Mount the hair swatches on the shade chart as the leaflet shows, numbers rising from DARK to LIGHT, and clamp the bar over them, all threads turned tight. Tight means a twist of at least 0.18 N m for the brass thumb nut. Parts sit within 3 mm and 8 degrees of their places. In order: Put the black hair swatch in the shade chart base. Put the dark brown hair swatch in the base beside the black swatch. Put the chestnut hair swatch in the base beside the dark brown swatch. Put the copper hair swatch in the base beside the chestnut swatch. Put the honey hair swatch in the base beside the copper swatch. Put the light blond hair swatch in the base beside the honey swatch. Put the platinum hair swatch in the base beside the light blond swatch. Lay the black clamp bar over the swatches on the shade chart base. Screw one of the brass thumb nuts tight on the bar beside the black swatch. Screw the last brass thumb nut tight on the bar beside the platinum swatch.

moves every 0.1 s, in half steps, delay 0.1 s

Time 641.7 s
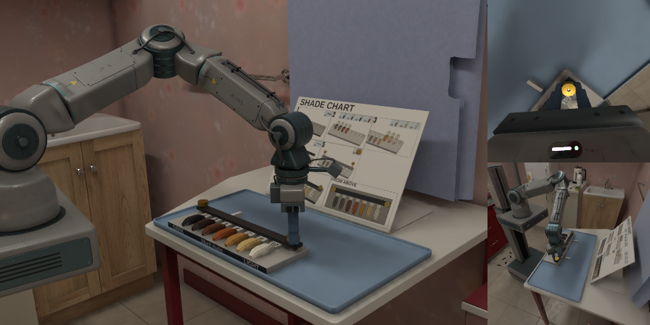C516 R521618501501600500474500403025e454522546

hold
hold
R500500500500500500511
hold
R497500499500492500500
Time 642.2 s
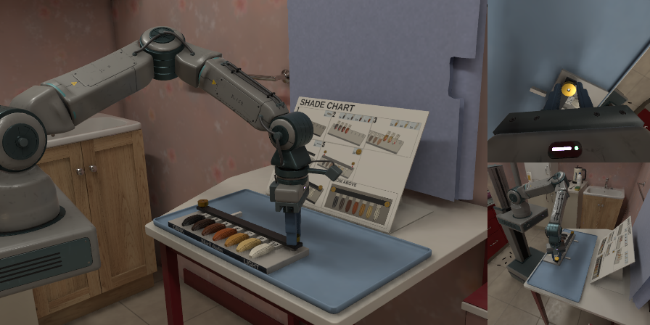C516 R521618501500600500469500405036e454522546

R499500498500452500500e503494495
R500500500500408500500
R500500500500384500500
R500500500500378500500e504474480
R500500500500378500500
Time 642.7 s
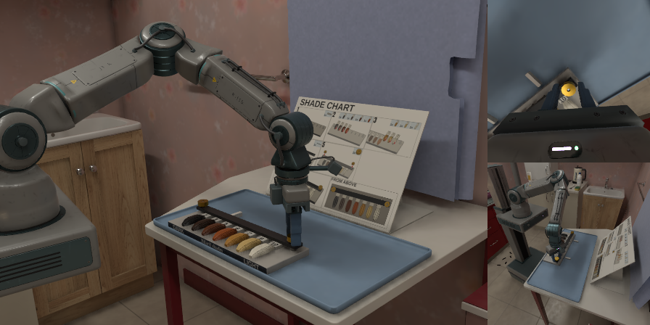C516 R520618501500600500531500405036e455517543

R500500500502378499500
R500500500502378499500
R499500498500378500500e504474474
R501500502500378500500
R500500500502378499500
